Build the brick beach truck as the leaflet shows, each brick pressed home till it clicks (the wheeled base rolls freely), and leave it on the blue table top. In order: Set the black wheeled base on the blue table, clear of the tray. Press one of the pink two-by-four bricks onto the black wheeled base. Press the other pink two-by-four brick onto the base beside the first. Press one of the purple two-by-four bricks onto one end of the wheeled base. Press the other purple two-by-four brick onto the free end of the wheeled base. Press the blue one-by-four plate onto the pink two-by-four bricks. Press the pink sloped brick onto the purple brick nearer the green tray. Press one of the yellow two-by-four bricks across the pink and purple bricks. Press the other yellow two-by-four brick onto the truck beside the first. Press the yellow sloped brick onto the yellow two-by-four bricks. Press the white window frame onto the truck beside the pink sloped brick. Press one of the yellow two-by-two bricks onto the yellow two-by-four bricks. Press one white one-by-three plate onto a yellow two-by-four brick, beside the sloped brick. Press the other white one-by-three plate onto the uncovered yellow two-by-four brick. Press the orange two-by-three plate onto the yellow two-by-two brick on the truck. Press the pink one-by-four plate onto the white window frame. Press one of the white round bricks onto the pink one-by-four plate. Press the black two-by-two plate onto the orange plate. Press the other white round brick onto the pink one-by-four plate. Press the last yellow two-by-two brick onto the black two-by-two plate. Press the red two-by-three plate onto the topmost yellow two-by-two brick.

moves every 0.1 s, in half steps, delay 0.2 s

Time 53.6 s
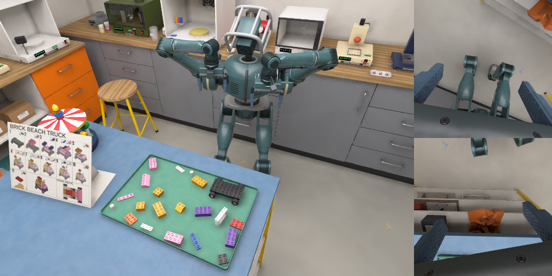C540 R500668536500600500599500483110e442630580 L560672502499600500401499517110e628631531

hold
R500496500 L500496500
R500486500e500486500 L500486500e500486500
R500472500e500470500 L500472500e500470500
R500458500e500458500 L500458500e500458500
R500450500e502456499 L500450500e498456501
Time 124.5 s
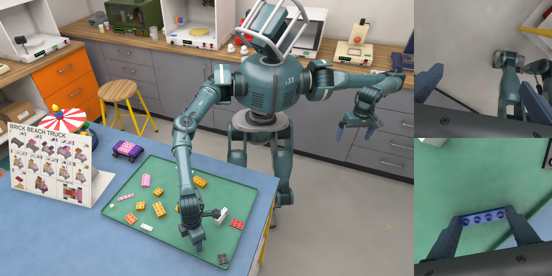C540 R481723369501600500544499410063e473652442 L647692463500600500400500499110e699653514

hold
R500480500
R500458500
R500438500e493462502 Le500500500
R500438500
R500460500
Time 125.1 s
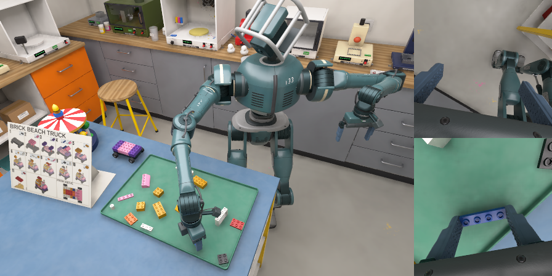C540 R481717369501600500544499410063e472648443 L647692463500600500400500499110e699653514

hold
hold
hold
hold
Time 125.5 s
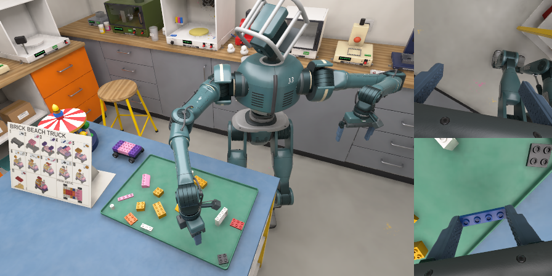C540 R481710369501600500544499410063e471645443 L647692463500600500400500499110e699653514

hold
R501500498
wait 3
B500499499
B499498497
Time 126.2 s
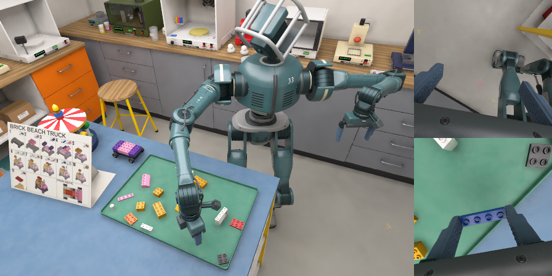C540 R481710369501600500544499410063e472645443 L647692463500600500400500499110e699653514

B498496494
B498494491
B498492489
R500502500 B497491487
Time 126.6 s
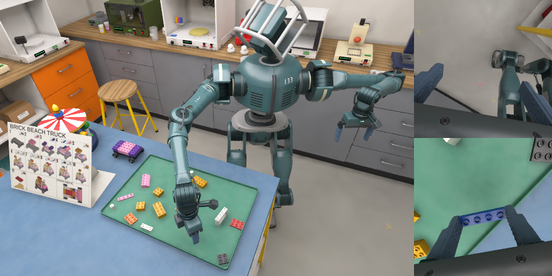C540 R478710371501600500543499410063e470645444 L645692462500600500400500500110e698653513

B497490487
B497491487
B497492489
B498493491
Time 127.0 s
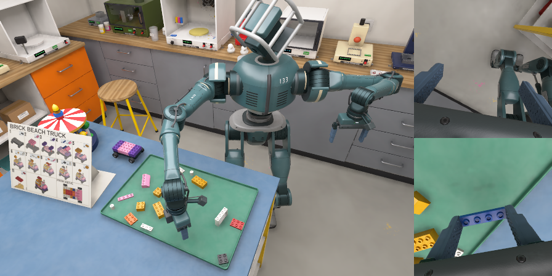C540 R468710375501600500540499408063e464645449 L639692461500600500400500504110e694653510

B498495493
hold
hold
hold
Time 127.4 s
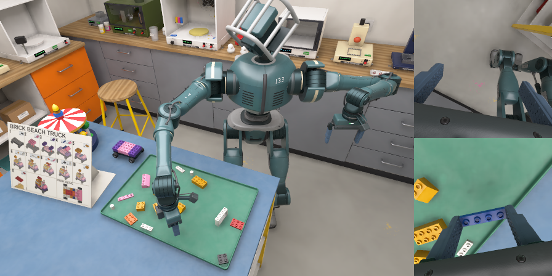C540 R462711379502600500537499407063e458645453 L634692460500600500400500507110e690653507

hold
hold
hold
hold
hold
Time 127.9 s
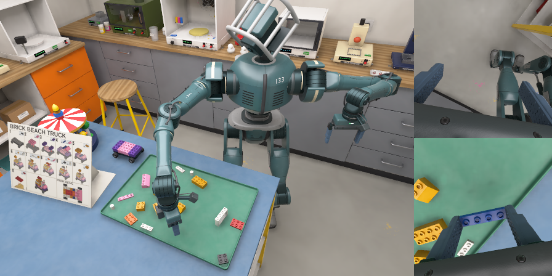C540 R462710379501600500537499407063e459645453 L635692460500600500400500506110e690653507

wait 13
R498498503
R487486520
R473474540500502500500
R459478564500508500500
R449488584501514498500
R443496592501520498500
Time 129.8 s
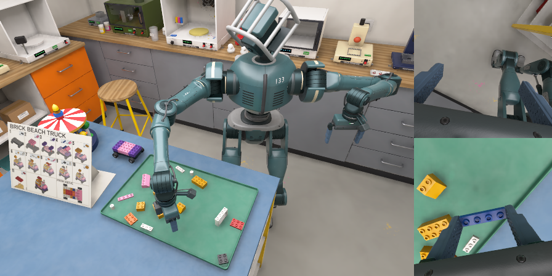C540 R460708383501600500537499407063e453643457 L635692460500600500400500506110e690653507

R441496591501522498500
R443498592500522500500
R444498590500522500500
R443498592500524500500
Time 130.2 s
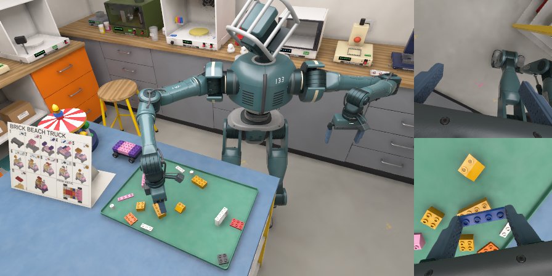C540 R448706401501600499525499403063e436640474 L635692460500600500400500506110e690653507

R441498591503524499500
R441498591503522499500
R443498589500522500500
R443498592500522500500
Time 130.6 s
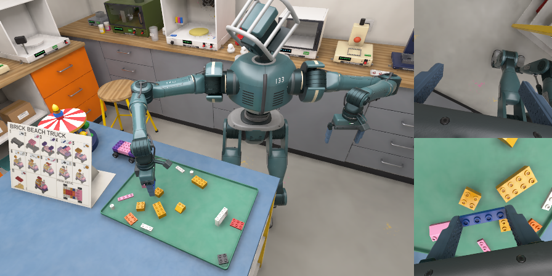C540 R436706420501600499508499400063e425642494 L635692460500600500400500506110e690653507

R443498592500524500500
R444498590500524500500
R444498587500522500500
R443500592503522499500e510534586
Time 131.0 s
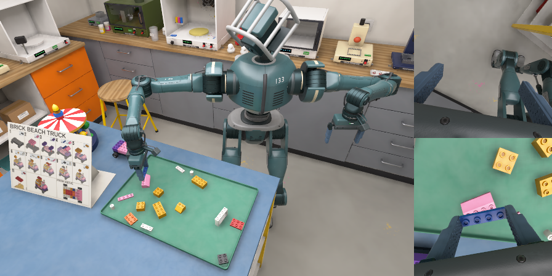C540 R424705440501600498491498400063e421647515 L635692460500600500400500506110e690653507

R441498591503522499500
R443498592500524500500
R442498594502522501500
R443500592502520501500e523526566
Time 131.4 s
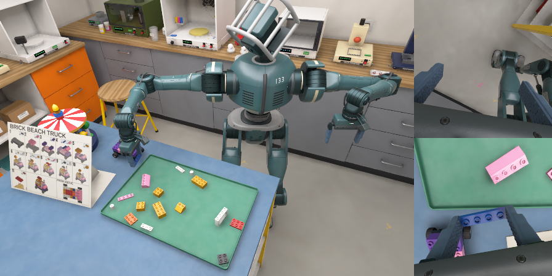C540 R411705461502600498473499404063e423655537 L635692460500600500400500506110e690653507

R444504587500518500500e524526557
R454514573500512500500e520520542
R464522558e517512533
R480516530
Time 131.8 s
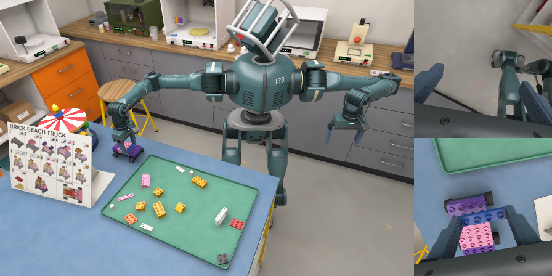C540 R400705477501600498461499408063e427659547 L635692460500600500400500506110e690653507

R493506510
hold
hold
hold
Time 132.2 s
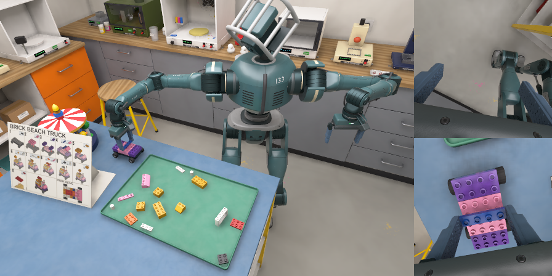C540 R395708485501600498459499409063e429661552 L635692460500600500400500506110e690652507

hold
hold
R499498497
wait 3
R501508503501502498500
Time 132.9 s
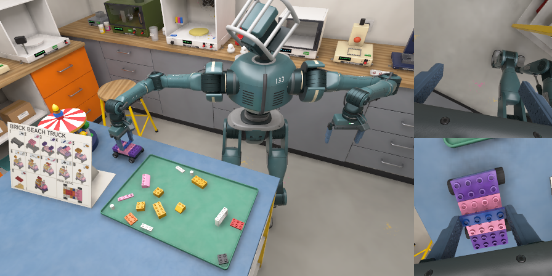C540 R395708485501600498459499409063e429661551 L635692460500600500400500506110e690652507

R501514503
R501516503501500498500
R502512501
R500510500
R500512500
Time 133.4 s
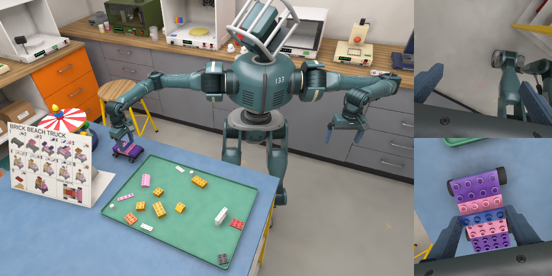C540 R395710485502600499458500409063e429661552 L635692460500600500400500506110e690652507

R500514500
R499516502
R499518502
R499518502
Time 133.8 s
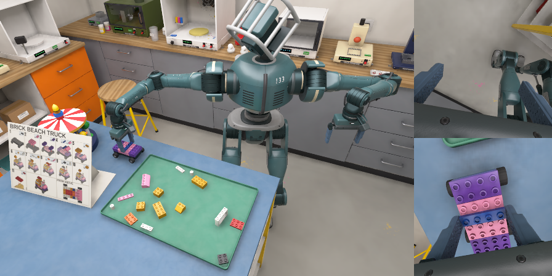C540 R396712485502600499459500409063e429660552 L635692460500600500400500507110e690652507

R499520502
hold
hold
R497512501
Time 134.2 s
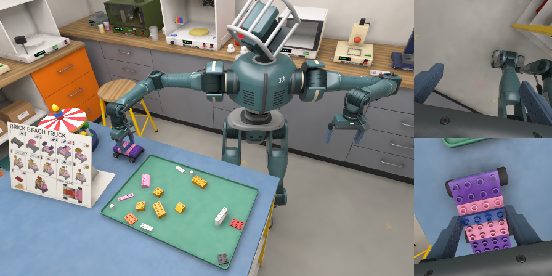C540 R396712485502600499459499409063e429660551 L635692460500600500400500506110e690652507

R497506501
R499504502
R500502500501500498510
hold
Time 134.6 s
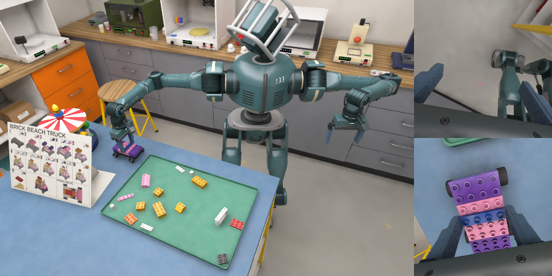C540 R396712485502600499459499409063e429660552 L635692460500600500400500506110e690652507

hold
hold
R500496500
R500484500e499506497
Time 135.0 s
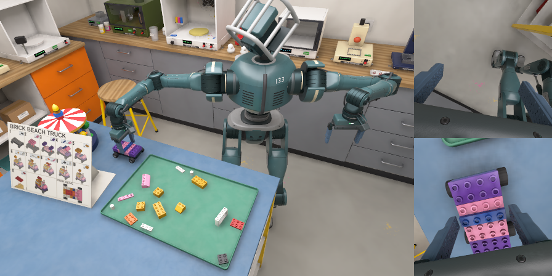C540 R396712485502600499459500409073e429660551 L635692460500600500400500506110e690652507

R503470495500500500505
R517466471499492502500
R536472442499484502500
R549488420500474500500
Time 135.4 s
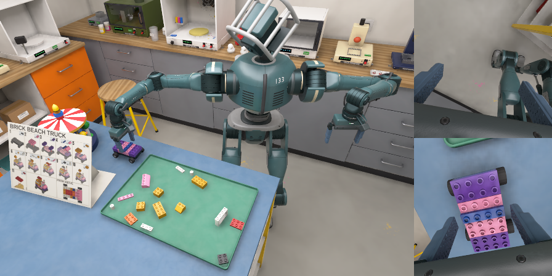C540 R396709485502600499459500409078e429661551 L635692460500600500400500507110e690653507

R557502408500468500500
R560510403499464502500e476476428
R559512405499464502500e480478422
R560512403502464501500
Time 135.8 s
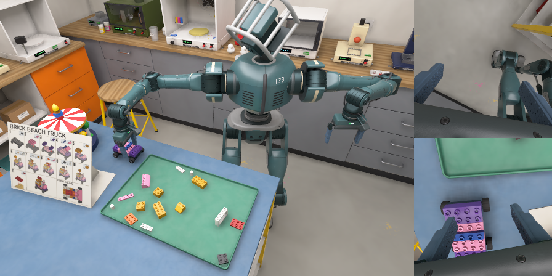C540 R405705469501600499475499403078e425656542 L635692460500600500400500506110e690653507

R556512405502466501500
R554524416500472500500
R544530431497482501500
R524524461497492501500
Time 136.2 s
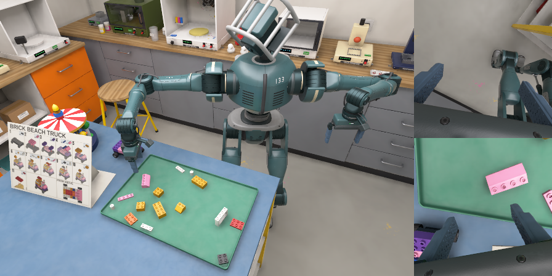C540 R417708449500600500501500400078e421650524 L635692460500600500400500506110e690652507

hold
R500500500
R499498502500500500500
R500500500
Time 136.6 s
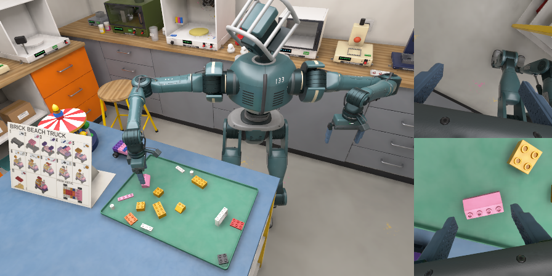C540 R423712440500600500509500400078e421647514 L635692460500600500400500507110e690652507

R500502500
R503516499500498500500
R506532499
R503540499
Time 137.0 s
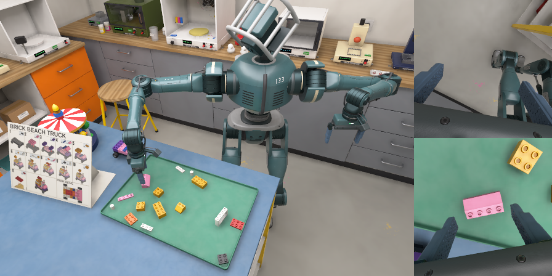C540 R423712440500600500509500400078e421647514 L635692460500600500400500506110e690653507

R500538500
R500528500
R500516500
hold
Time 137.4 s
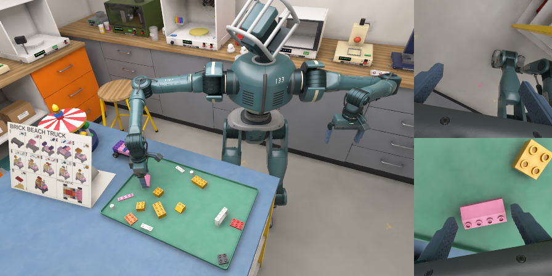C540 R424719440500600500510500400078e421647512 L635692460500600500400500506110e690653507

hold
R500500500500500500474
hold
hold
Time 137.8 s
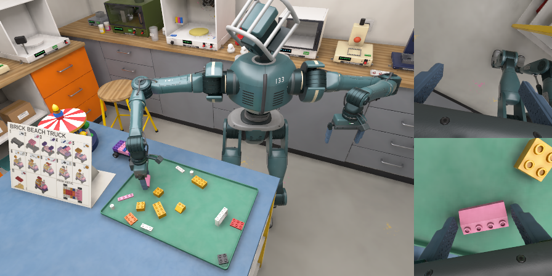C540 R424722440500600500510500401078e421647512 L635692460500600500400500506110e690653507

hold
hold
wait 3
R496476509
R489452524500502500500
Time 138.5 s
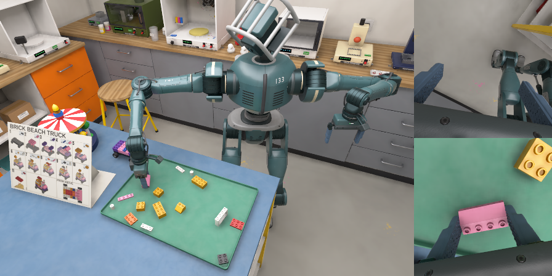C540 R424722440500600500510500400062e421647512 L635692460500600500400500506110e690653507

R479446546500514500500
R469456564500526500500
R464464575499532497500
R464472579499532497500e512534575
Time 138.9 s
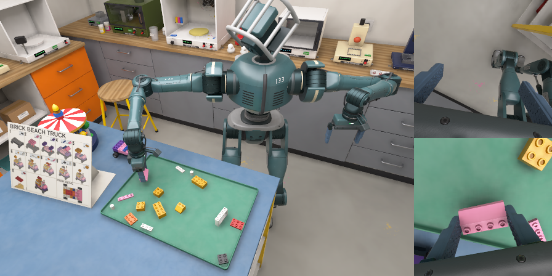C540 R421713447500600499504499400062e421650523 L635692460500600500400500506110e690653507

R464476579501532498500
R464478579501534498500
R462480578501534498500
R465482578500532500500
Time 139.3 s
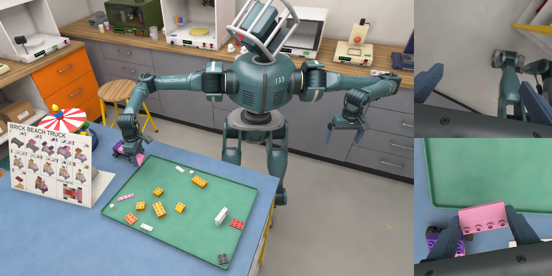C540 R414707461501600499483499402062e423655536 L635692460500600500400500506110e690652507

R469494568500524500500
R474506553500514500500e519518539
R484508530
R495504511502502501500
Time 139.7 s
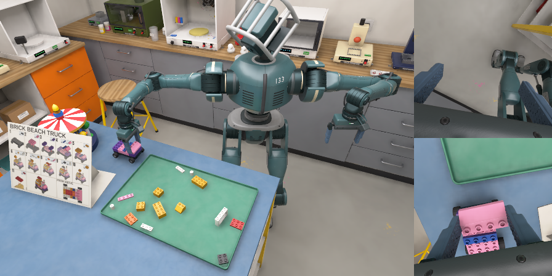C540 R407704477502600498462499408062e428659549 L635692460500600500400500506110e690652507

hold
hold
R500512500
R500524500503498499500
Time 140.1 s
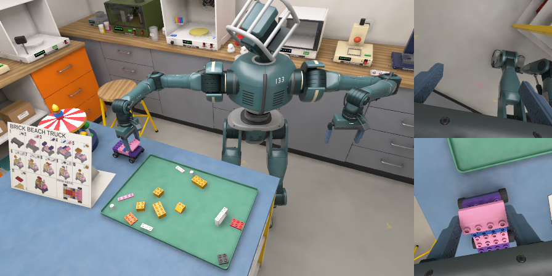C540 R405705481501600499459499409062e429661551 L635692460500600500400500506110e690652507

R500524500
R501516498
R500510500
R500512500
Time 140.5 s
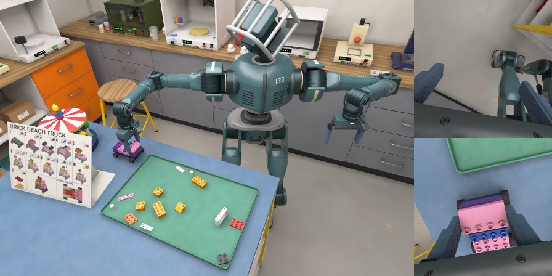C540 R405709481501600500460501409062e429660551 L635692460500600500400500506110e690652507

R499514502500500500500
R499518502
R499522502
R499524502
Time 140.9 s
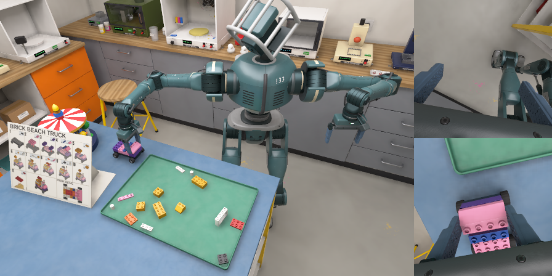C540 R405709481501600500460500409062e429660551 L635692460500600500400500507110e690652507

R499526502
R499526502
hold
hold
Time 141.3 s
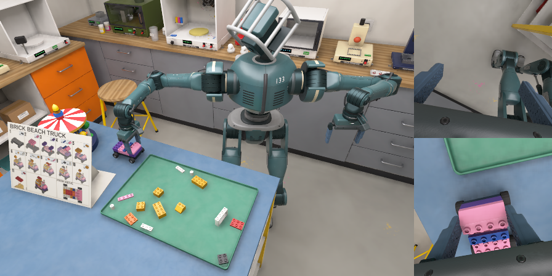C540 R405710481500600500460500409062e429660551 L635692460500600500400500507110e690652507

R499518502
R499510502e502508501
R499504502
R499502502501500498510
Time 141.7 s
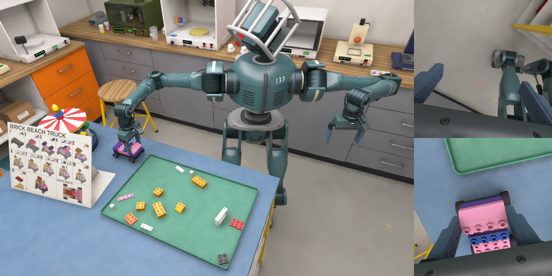C540 R405710481500600500460500409062e429660551 L635692460500600500400500506110e690653507

R500502500
hold
hold
R500496500
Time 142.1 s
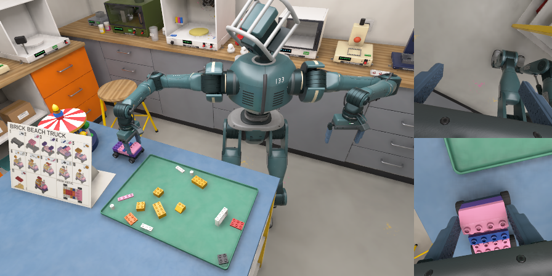C540 R405710481501600500460500409071e429661551 L635692460500600500400500506110e690653507

R500478500
R504460498500500500473
R528456483500502500500
R556466467500504500500e492500483
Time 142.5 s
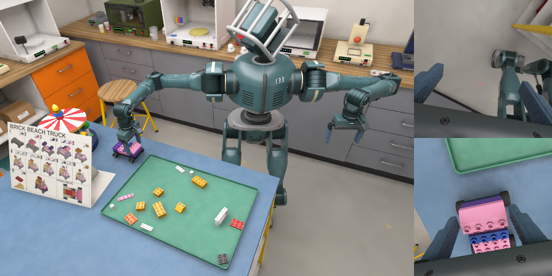C540 R405709481501600500460500409072e429660551 L635692460500600500400500506110e690653507

R576482455500506500500
R584496450500508500500
R589504449500510500500
R592506449498510499500
